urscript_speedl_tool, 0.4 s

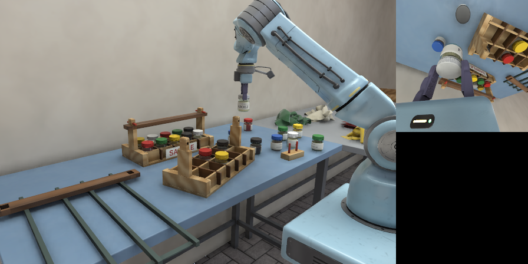R 179 156 1093, 0 100 0, -2 0 -100, 44. Base. Camera 383, 0 26 97, 100 0 0

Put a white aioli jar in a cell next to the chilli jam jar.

speedl(in_tool([-0.155, 0.212, -0.016, 0.00, -0.01, -1.18]), a=5)
rq_move(132)
set_base([0.000, 0.000, 0.000])
